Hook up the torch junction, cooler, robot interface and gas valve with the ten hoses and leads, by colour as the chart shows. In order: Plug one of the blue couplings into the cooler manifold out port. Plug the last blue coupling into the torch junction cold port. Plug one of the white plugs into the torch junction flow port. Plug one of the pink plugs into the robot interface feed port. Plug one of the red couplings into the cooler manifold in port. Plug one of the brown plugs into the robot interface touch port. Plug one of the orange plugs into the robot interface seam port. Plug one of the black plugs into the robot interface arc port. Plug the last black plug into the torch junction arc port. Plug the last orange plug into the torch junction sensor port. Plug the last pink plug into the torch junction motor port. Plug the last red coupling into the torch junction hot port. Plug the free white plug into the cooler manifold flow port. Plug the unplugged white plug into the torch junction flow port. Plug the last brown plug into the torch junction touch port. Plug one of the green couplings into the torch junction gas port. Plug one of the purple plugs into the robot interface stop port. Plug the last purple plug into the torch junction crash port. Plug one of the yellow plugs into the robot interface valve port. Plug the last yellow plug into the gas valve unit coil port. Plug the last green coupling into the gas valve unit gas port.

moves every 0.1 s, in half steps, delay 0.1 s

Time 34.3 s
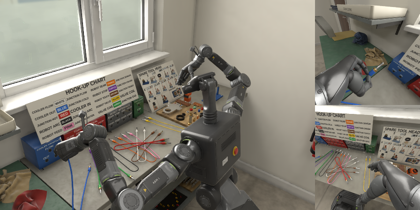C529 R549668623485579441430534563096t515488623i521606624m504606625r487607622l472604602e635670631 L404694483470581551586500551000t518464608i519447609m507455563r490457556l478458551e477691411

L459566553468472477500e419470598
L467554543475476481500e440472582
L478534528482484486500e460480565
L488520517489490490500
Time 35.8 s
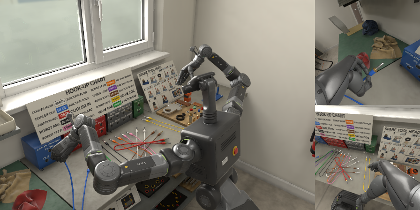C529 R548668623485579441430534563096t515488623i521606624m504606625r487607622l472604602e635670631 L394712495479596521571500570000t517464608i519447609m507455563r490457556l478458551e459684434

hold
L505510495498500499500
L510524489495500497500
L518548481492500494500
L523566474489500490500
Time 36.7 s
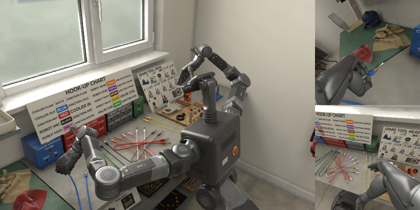C529 R548668623485579441430534563096t515488623i521606624m504606625r487607622l472604602e635670631 L399730489487598512571501570000t517464608i519447609m507455563r490457556l478458551e460688431

L473542531495500495500
L458528547
L448516556498500500500e468494571
L446514558498500500500
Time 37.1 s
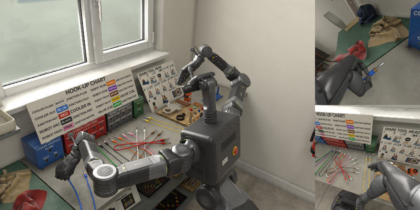C529 R548668623485579441430534563096t515488623i521606624m504606625r487607622l472604602e635670631 L395740494491599508572501570000t517464608i519447609m507455563r490457556l478458551e456690438

L446510558
L448512558500500500500
L452510550
L461510542
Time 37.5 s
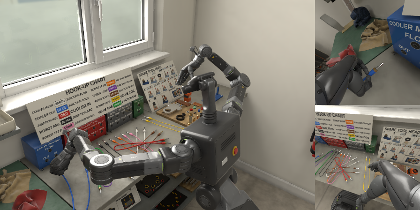C529 R548668623485579441430534563096t515488623i521606624m504606625r487607622l472604602e635670631 L384743505492599507572501570000t517464608i519447609m507455563r490457556l478458551e451689454

L472504529
L482502519
L492500508500500500500
L497500505
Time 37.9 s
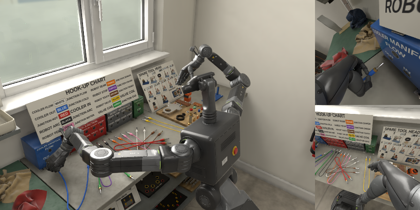C529 R548668623485579441430534563096t515488623i521606624m504606625r487607622l472604602e635671631 L377745512492599507572501570000t517464608i519447609m507455563r490457556l478458551e449690464

hold
hold
L501496498
hold
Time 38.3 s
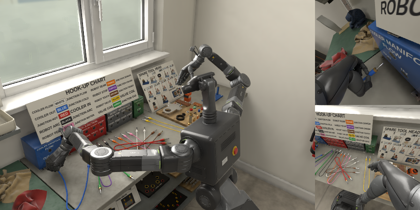C529 R548668623485579441430534563096t515488623i521606624m504606625r487607622l472604602e635671631 L377745513492599507572501570000t517464608i519447609m507455563r490457556l478458551e449690465

hold
hold
hold
L497498503
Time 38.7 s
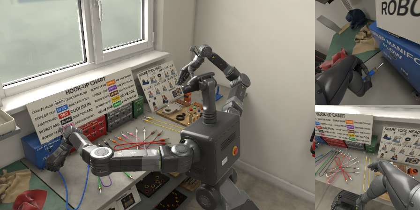C529 R548668623485579441430534563096t515488623i521606624m504606625r487607622l472604602e635671631 L377745513492599507572501570000t517464608i519447609m507455563r490457556l478458551e449690465

L491496506
L487496513
L485496514
L487498513
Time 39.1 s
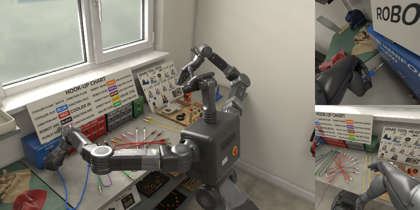C529 R548668623485579441430534563096t515488623i521606624m504606625r487607622l472604602e635671631 L375745514492599507572501570000t517464608i519447609m507455563r490457556l478458551e449690467

L488496509
L492494508
L493490506
L497486503
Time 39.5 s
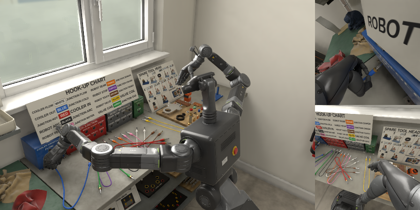C529 R548668623485579441430534563096t515488623i521606624m504606625r487607622l472604602e635670631 L373745516492599507572501570000t517464608i519447609m507455563r490457556l478458551e448691472

L497484503
L499488502
L497492503
hold
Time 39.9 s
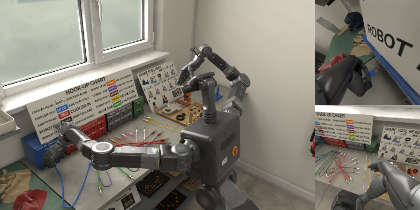C529 R548668623485579441430534563096t515488623i521606624m504606625r487607622l472604602e635671631 L372743517492599507572501570000t518464608i519447609m507455563r490457556l478458551e448690473

hold
L502496501500502502500
hold
hold
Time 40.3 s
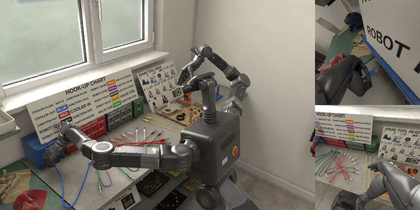C529 R548668623485579441430534563096t515488623i521606624m504606625r487607622l472604602e635671631 L371743517492599507572501569000t518464608i519447609m507455563r490457556l478458551e448690474

L500498500
L500498500500500500500
hold
hold
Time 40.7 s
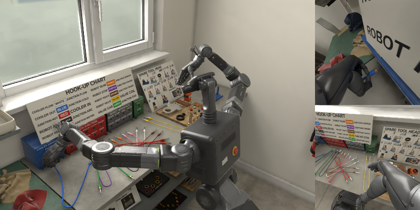C529 R548668623485579441430534563096t515488623i521606624m504606625r487607622l472604602e635671631 L371743517492599507572501569000t518464608i519447609m507455563r490457556l478458551e448690474

L499496502503494503500
L495496505508490506500
L493496506509486510500
L491498506509486510500
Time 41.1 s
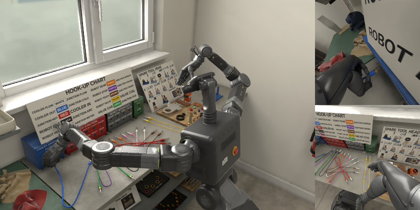C529 R549668623485579441430534563096t515488623i521606624m504606625r487607622l472604602e635671631 L371742518489599509569501573000t517464608i519447609m507455563r490457556l478458551e448690474

L495498505506490507500
hold
hold
hold
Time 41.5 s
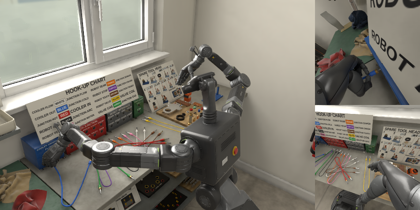C529 R548668623485579440430534563096t515488623i521606624m504606625r487607622l472604602e635670631 L370743519485598511565501576000t517464608i519447609m507455563r490457556l478458551e448690475

Lt505471477
L501498498t504477484i505519484m500500502r500501502l500501501
Lt501492493i501504494m500501503r500502506l500501503
Lt500503498i499492498m500501509l501503506
L502500500505500503500t500505499i499490498r500501507l501502507
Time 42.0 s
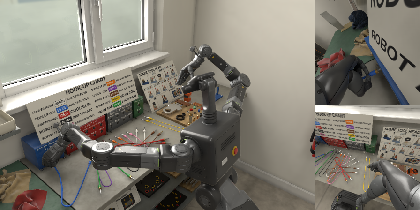C529 R548668623485579440430534563096t515488623i521606624m504606625r487607622l472604602e635670631 L370743519485598511565501576000t517464607i519446608m507456565r490459560l478459553e448690474

L502500501508500506500t501506501i499490500
L504502501510500508500t500504500i499496501m500501503r500501503
L504504501508500508500t500501500m500500502r500500502
L502502501505500505500
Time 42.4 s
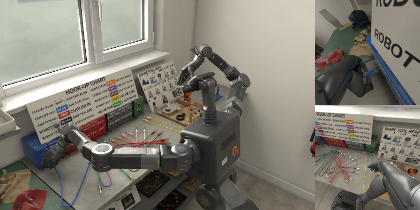C529 R549668623485579441430534563096t515488623i521606624m504606625r487607622l472604602e635671631 L370743519481597515565501576007t518469607i518436607m507456572r490460565l479461559e448691472

Lt500499500i500501500
hold
L501498498
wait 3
L499500496t500498500i500503500
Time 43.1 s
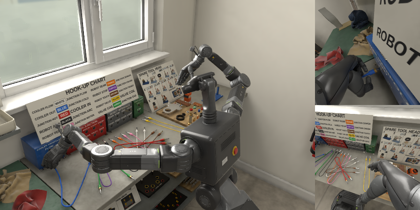C529 R548668623485579441430534563096t515488623i521606624m504606625r487607622l472604602e635671631 L370744520479596517565500576006t518468607i518437608m507456574r490459566l479461559e448691470

Lt500496500i501505500
L501500496i501505500
Lt500497500i501505500
L501498498i500505500
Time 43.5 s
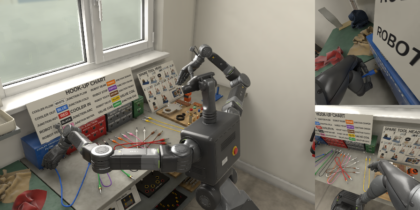C529 R548668623485579440430534563096t515488623i521606624m504606625r487607622l472604602e635671631 L370744519479596517565500576000t518465607i519442608m507456574r490459566l479461559e448692470

Lt500498500i500505500
Lt500502499i500501499
Lt501490494i502511494m500500499r500500498l500500499
L502496501t503480487i505519486m500500497r500500497l500500498
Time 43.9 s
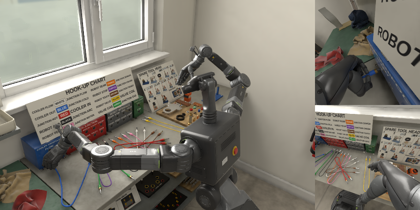C529 R548668623485579441430534563096t515488623i521606624m504606625r487607622l472604602e635671631 L370744519479596517565500576000t518465607i519445608m507456574r490459566l479461559e448692470

L503494503t504474482i506524481l501500497
L498492507502500501500m500500497r500500497
L492494510t504475482m500500497r500500497l501499497
L489494513t504475481i506524480m500500497
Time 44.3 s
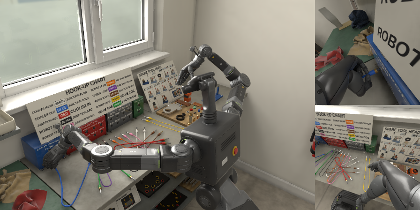C529 R548668623485579441430534563096t515488623i521606624m504606625r487607622l472604602e635671631 L370744519479596518564500576000t518463606i519447608m507456570r490460563l479461556e448691470

L487496515m500500497r500500497l500500498
L489496515t504474480m500500497l500500498
Li506525479m500500497r500499497l500500498
hold
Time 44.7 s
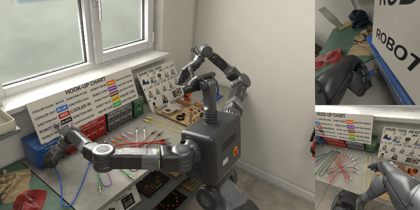C529 R549668623485579441430534563096t515488623i521606624m504606625r487607622l472604602e635670631 L369744520479596518564500577000t517462606i519446608m507456567r490460560l479461554e448692472

Lm500500497r500499498l500499498
hold
L498494507m500499498r500499498
L496494509
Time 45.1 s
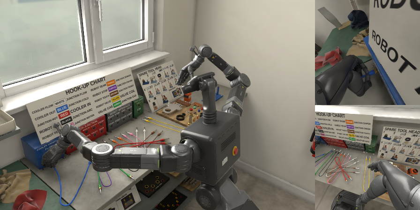C529 R548668623485579441430534563096t515488623i521606624m504606625r487607622l472604602e635670631 L368744521479596518564500577000t517462606i519446609m507456563r490459557l478460551e448692473

L492496510l500499499
L491496513
L493496512
L494496510
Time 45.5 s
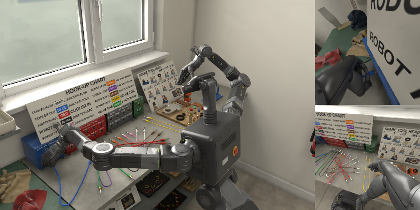C529 R549668623485579441430534563096t515488623i521606624m504606625r487607622l472604602e635670631 L367744521479596518564500577000t517462606i519446609m507455563r490458556l478459551e448692475

L496496507
L501496504
L504496501
L504496499
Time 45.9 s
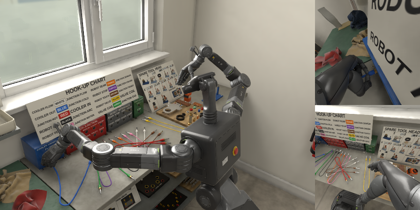C529 R549668623485579441430534563096t515488623i521606624m504606625r487607622l472604602e635670631 L367744521479596518564500576000t517462606i519446609m507455563r490458556l478459550e448692475

hold
hold
Lr499499500
L502498500t504479485i505521483m500500502r500500501l500500501
Lt502492494i502507493m499501506r500501502l501502505
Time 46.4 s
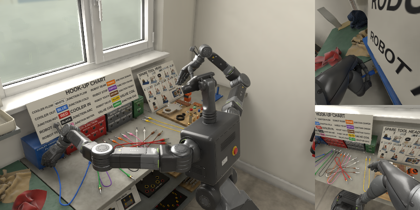C529 R548668623485579441430534563096t515488623i521606624m504606625r487607622l472604602e635671631 L367744521479596518565500576000t517462606i519446609m507455563r490458556l478459550e448692474

Lt500505499i499493498m500503509r500502506
Lt500508500i499490499m499501509r500502508l501502507
L500496498t500509501i498490500m500500506r500501507
L501486498t500506501i499494501m500500502l500500504
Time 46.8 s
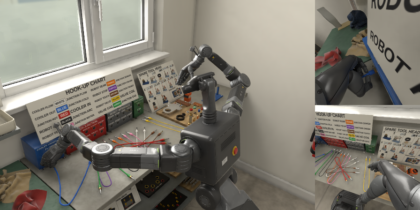C529 R548668623485579441430534563096t515488623i521606624m504606625r487607622l472604602e635671631 L367744522479596518565500576004t517467606i518439607m506457572r490460563l479461557e448692474

L505474495t500502500i499499500m500500501r500500502
L515458486500506500500i500501500
L528444473500512500500t500499500
L549432455500520500500
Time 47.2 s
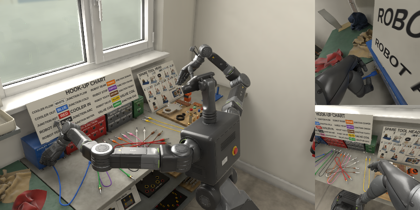C529 R548668623485579440430534563096t515488623i521606624m504606625r487607622l472604602e635671631 L369739520479596519567500575009t517470606i518436607m506457574r490460566l478461560e448690471

L569428444500526498500
L588434448497536497500
L602446463497542497500
L615464489497548497500
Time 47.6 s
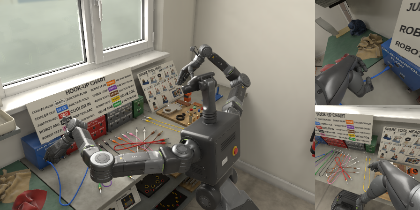C529 R549668623485579440430534563096t515488623i521606624m504606625r487607622l472604602e635671631 L383726511483596521580500560008t517470606i518436607m506457574r490460566l479461560e452685451

L618482513497552497500
L615504534497556497500
L604522549497558497500
L583538554498554499500e508504484
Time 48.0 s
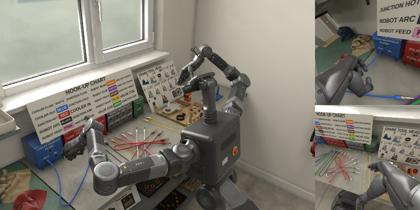C529 R548668623485579440430534563096t515488623i521606624m504606625r487607622l472604602e635670631 L403723513491597523594501534008t517470606i518436607m506457574r490460566l479461560e458686436

L560544551498548499500
L538538538498534499500
L521528526500524498500
L509514512500512500500
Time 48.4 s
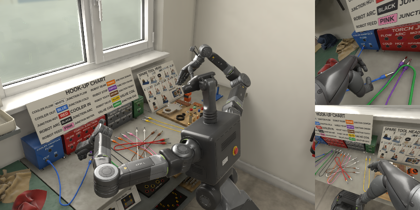C529 R548668623485579440430534563096t515488623i521606624m504606625r487607622l472604602e635670631 L416731523499597522600500502008t517470606i518436607m506457574r490460566l479461560e458687434

L505506505500506500500
hold
L502498500
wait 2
L500508502
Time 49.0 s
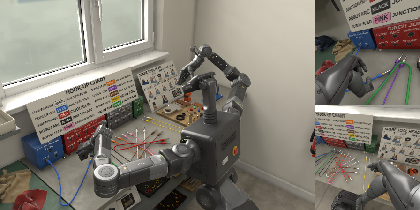C529 R548668623485579441430534563096t515488623i521606624m504606625r487607622l472604602e635670631 L417733524500597522600500497008t517470606i518436607m506457574r490460566l479461560e458688435

L499522506
L497542515
L496556519
L496558517
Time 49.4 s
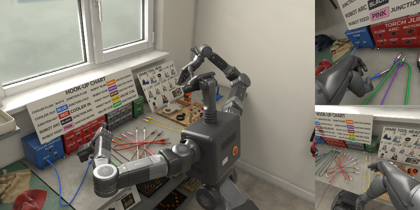C529 R548668623485579441430534563096t515488623i521606624m504606625r487607622l472604602e635670631 L416739526501597522600500497008t517470606i518436607m506457574r490460566l479461560e457689436

L499554513
L499542506
L500532502
L502522500
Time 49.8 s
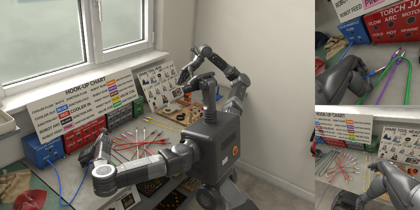C529 R548668623485579441430534563096t515488623i521606624m504606625r487607622l472604602e635670631 L416749529501597522600500497008t517470606i518436607m506457574r490460566l479461560e456692439

L502514500
hold
hold
hold
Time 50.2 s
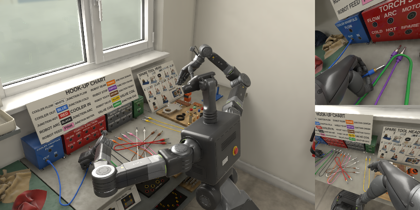C529 R549668623485579441430534563096t515488623i521606624m504606625r487607622l472604602e635670631 L416751529501597522600500497008t517470606i518436607m506457574r490460566l479461560e456693440

hold
L501496498t500497500i500503500
L501492498t500496500i500505500
Lt500496500
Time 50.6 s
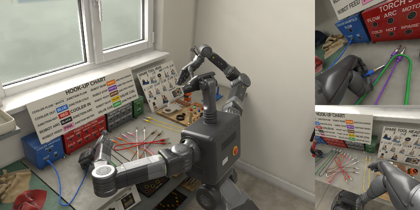C529 R548668623485579440430534563096t515488623i521606624m504606625r487607622l472604602e635670631 L416751529501597522600500497007t517469606i518437608m506457574r490460566l479461560e456693440

L500494500t500497500i501505500
Lt500498500i501505500
Lt500498500i501505500
Lt500498500i500505500
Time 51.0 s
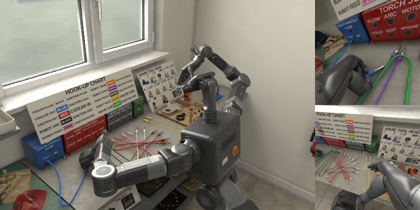C529 R548668623485579440430534563096t515488623i521606624m504606625r487607622l472604602e635670631 L416751529501597522600500497000t517465606i519443608m506457574r490460566l479461560e456693440

L501496498t500498500i500505500
L501488498t500499500i499500500
L501476498t501492495i502509494m500499499r500500499l500500499
L501452494t502482487i504517486m500500497r500500497l501500497
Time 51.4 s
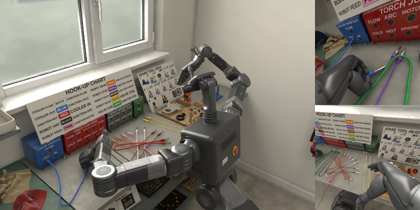C529 R548668623485579441430534563096t515488623i521606624m504606625r487607622l472604602e635670631 L416749529500597523600500497000t517464607i519445609m506457574r490460566l478461560e456692440

L502436489t504474480i506525479
L501430485m500500497r500500497
L501444487m500500497r500500497l501500497e505480488
L500466492t504474480i506525478m500500497
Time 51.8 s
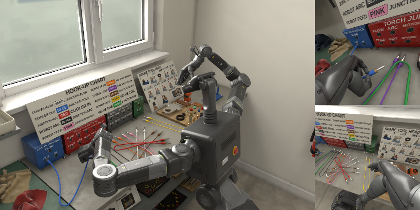C529 R549668623485579440430534563096t515488623i521606624m504606625r487607622l472604602e635670631 L416738527500597523600500498000t518463607i519446609m506457571r490460563l479461557e457690437

L501486498m500500497r500500497
Lt504474480i506526478m500500497r500500497l500500498
hold
Lm500500497r500499498l500500498
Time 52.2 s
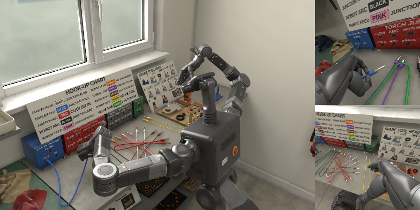C529 R548668623485579440430534563096t515488623i521606624m504606625r487607622l472604602e635670631 L416736526500597522600500498000t518463607i519446609m506457567r490460559l479461554e457688437

L500496500500496500500
L497496503500490500500
L491498506500480500500t504473479m500499498r499499499l500499499
L486500512500470500500
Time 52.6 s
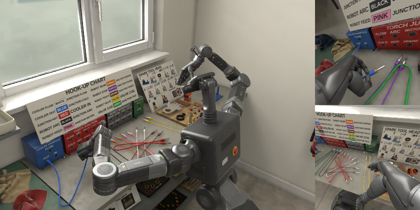C529 R548668623485579441430534563096t515488623i521606624m504606625r487607622l472604602e635670631 L415735527500597522600500502000t518463607i519446609m506457564r490459558l479461552e457688438

L481498517500458500500
L477498522500450502500i506527477m500499499r500499499l500499499
L475500525500444502500
L475502525500442502500
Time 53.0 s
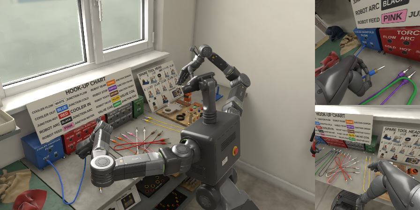C529 R548668623485579441430534563096t515488623i521606624m504606625r487607622l472604602e635670631 L411736530493597522595500530000t518462607i519445609m506455562r490458557l478459551e453687447

L474506527500442500500r500499499l500499500
L475514533500446500500
L478522536500456500500
L482528537500464502500
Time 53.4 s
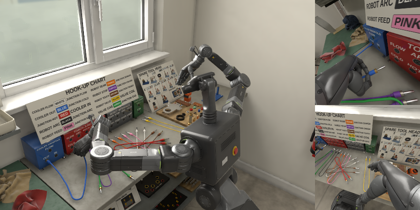C529 R548668623485579441430534563096t515488623i521606624m504606625r487607622l472604602e635670631 L405738536486597518578500563000t518462607i519446609m506455562r490457556l478458551e449688464

L485526532500474502500
L491520523500484502500
L495510514500490500500
L497504505
